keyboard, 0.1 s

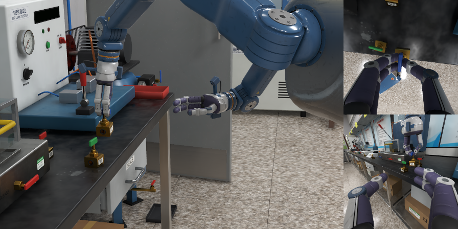R 31 441 1650, -83 0 -55, -55 -1 83, 58, tips 0 -38 146, 12 37 147, -12 37 147. L -200 422 1581, -12 99 2, 12 -1 99, 1, tips 0 9 144, 12 -9 146, -12 -10 146. Camera 561, 0 27 96, 100 2 0

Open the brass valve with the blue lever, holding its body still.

R> x1 L> a18 f12 s3 q4 j1 x1
